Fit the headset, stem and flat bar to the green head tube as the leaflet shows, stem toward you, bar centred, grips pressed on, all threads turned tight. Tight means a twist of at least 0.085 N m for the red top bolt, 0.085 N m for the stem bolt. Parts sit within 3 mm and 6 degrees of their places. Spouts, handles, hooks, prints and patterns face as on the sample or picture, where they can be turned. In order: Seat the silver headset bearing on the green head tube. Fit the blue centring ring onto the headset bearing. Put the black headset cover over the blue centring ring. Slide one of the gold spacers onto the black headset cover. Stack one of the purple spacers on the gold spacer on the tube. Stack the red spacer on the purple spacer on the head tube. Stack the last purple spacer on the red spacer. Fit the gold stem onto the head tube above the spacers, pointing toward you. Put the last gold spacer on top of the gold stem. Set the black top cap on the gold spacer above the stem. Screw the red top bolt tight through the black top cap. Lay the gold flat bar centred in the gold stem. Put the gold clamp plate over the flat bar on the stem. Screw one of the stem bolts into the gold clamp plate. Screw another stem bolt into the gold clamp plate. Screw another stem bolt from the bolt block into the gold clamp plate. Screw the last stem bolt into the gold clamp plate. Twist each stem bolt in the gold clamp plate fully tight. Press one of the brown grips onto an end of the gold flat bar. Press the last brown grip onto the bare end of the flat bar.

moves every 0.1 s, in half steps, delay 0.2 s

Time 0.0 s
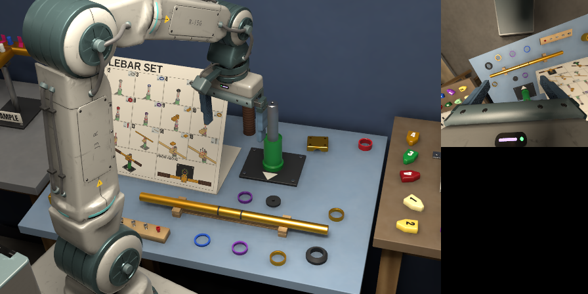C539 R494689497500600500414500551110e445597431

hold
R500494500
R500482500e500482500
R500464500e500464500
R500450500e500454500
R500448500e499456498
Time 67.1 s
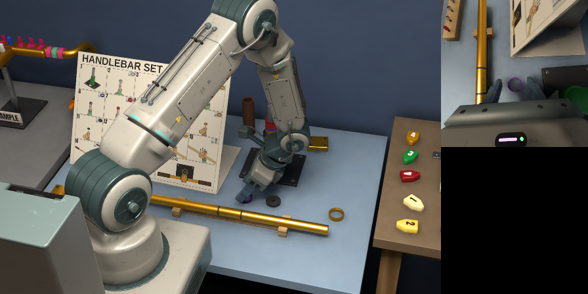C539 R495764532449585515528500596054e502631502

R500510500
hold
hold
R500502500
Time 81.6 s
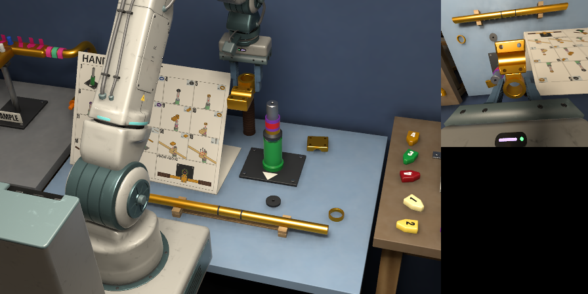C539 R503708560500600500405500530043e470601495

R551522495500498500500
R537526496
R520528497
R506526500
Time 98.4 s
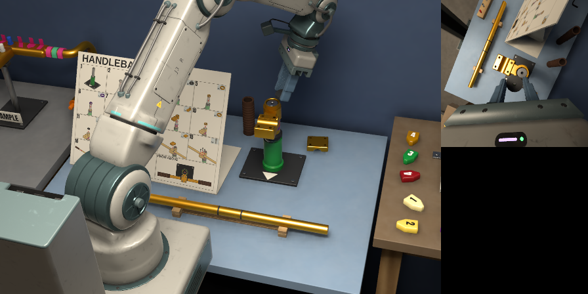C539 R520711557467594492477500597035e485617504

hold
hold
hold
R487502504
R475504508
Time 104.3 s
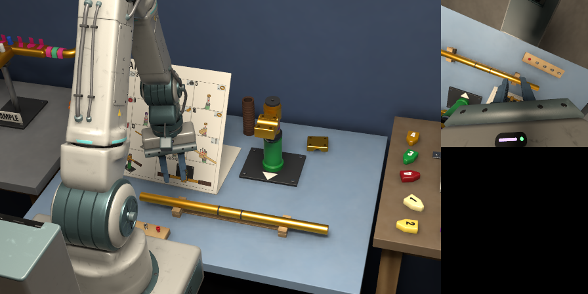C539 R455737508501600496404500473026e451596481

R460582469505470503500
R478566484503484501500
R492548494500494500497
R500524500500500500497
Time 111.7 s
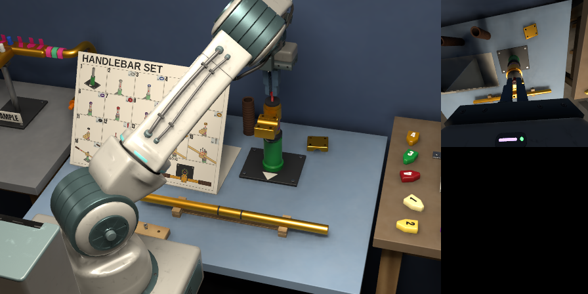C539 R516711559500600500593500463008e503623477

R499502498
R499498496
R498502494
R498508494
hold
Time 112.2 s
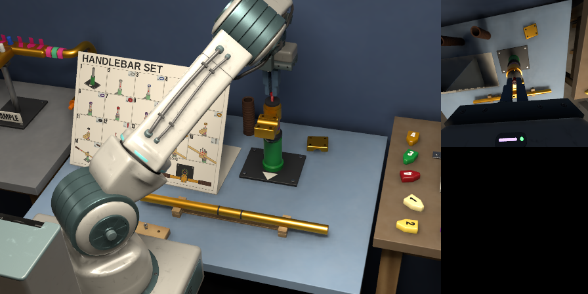C539 R515711559500600500593500463007e503623477

hold
hold
R500502500
R499498503
R497502503
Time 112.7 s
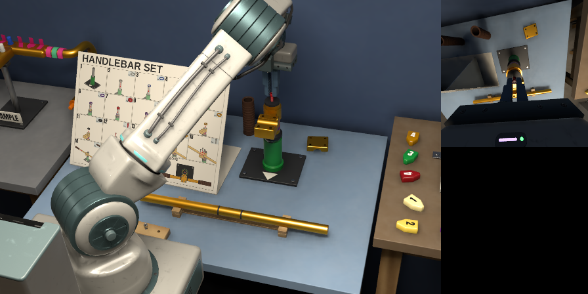C539 R515711559500600500593500463007e503623476

R498508501
hold
R500510500
hold
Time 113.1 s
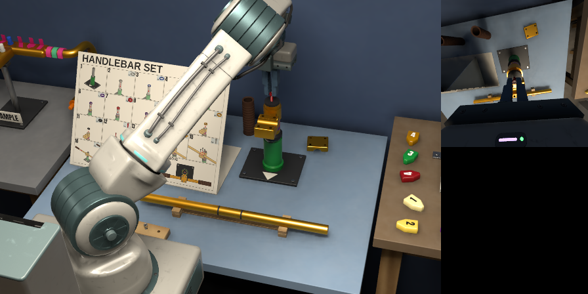C539 R515711559500600500593500463007e503623477

hold
R502502499
R504498499
R506502498
R504508499
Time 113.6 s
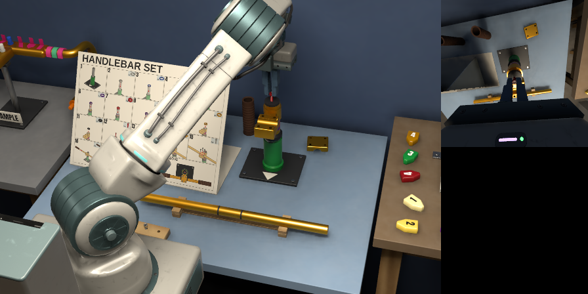C539 R515711559500600500593500463007e503623477

hold
R502508499500500500500
hold
hold
R500502500
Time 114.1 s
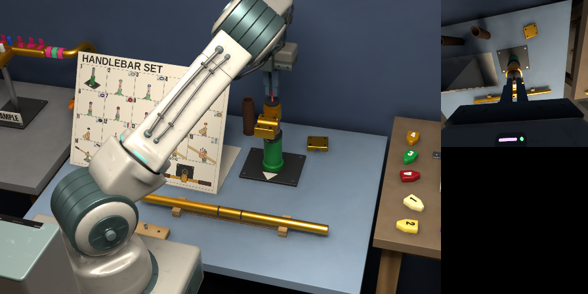C539 R516711559500600500593500463007e503623477

R498498501
R498502501
R497508499
hold
hold
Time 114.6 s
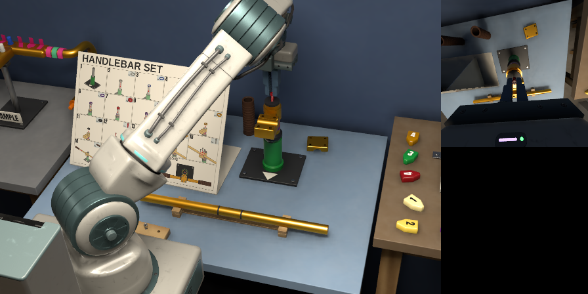C539 R515711559500600500593500463007e503623477

R499502498
R497498497
R497502497
R497508499
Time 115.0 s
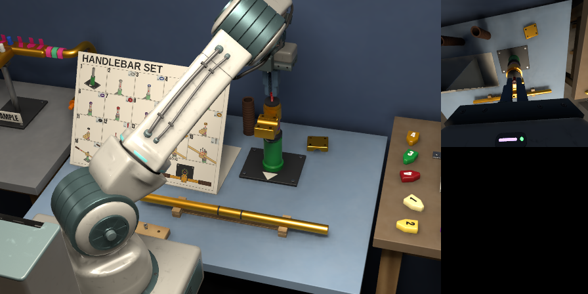C539 R515711559500600500593500463007e503623476

hold
hold
R502502499
R504498499
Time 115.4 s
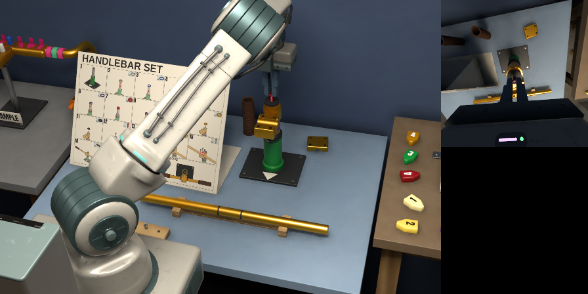C539 R515711559500600500593500463007e503622476

R506502498
R504508499
hold
hold
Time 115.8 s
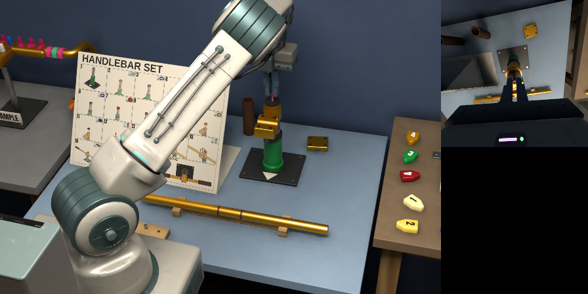C539 R516711559500600500593500463007e503623476

R500502500
R500496500
R499496503
R496498506
R496506506
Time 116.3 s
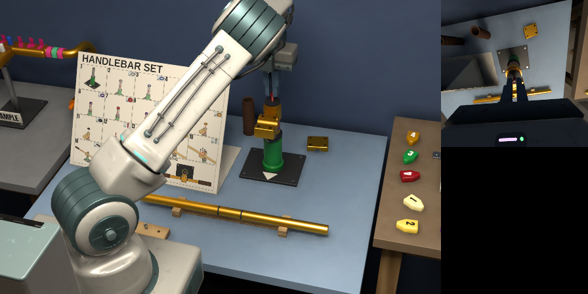C539 R516711559500600500593500463007e503623476

R497510505
R501508502
hold
hold
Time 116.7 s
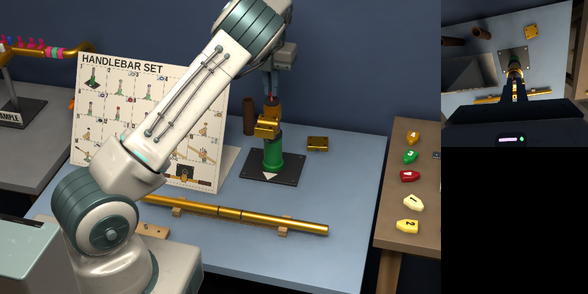C539 R515712560500600500593500463007e503623477

hold
R500508500
R500514500
R500518500
R496516501
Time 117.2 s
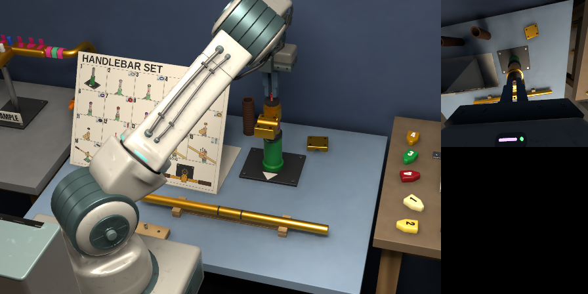C539 R515713560500600500593500463007e503624477

hold
hold
R498514501500548500500
R498514501500596500500
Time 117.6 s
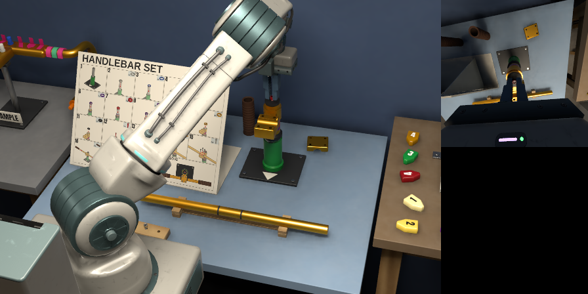C539 R515714559500600500593500463007e504624478

R498512501501620502500
R498512501501624502500
R498512501500624500500e475488515
R498512501500624500500
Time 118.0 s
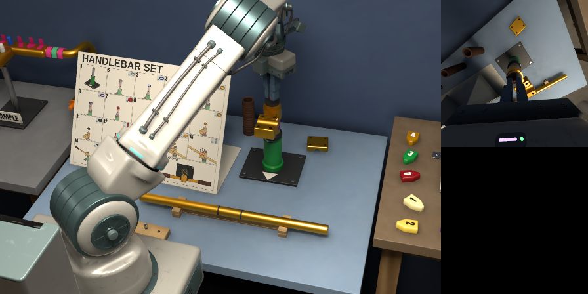C539 R515714559500600500561500421007e500622480

R498510501500624500500
R498510501501624502500
R498510501501624502500
R498508501500622500500
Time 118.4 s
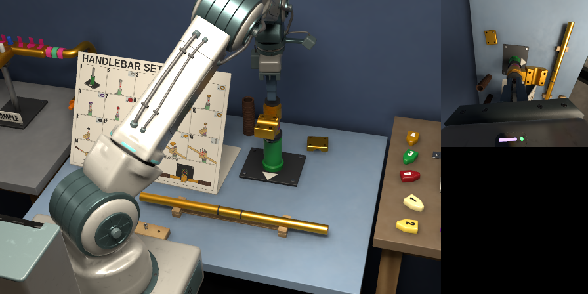C539 R515715560500600500468500405007e493618483

R498508501500622500500
R498508501500624500500
R498508501501624502500
R500506500501624502500
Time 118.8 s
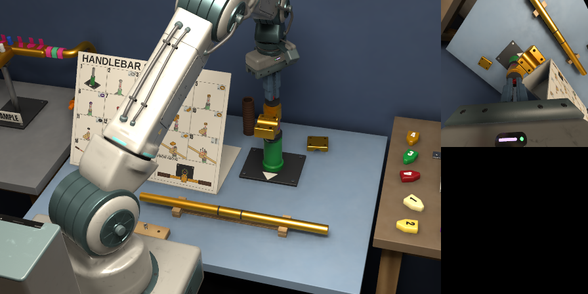C539 R515715560500600500412500453007e488616486

R500506500500624500500
R500506500500624500500
R500506500502624499500
R500506500502624499500
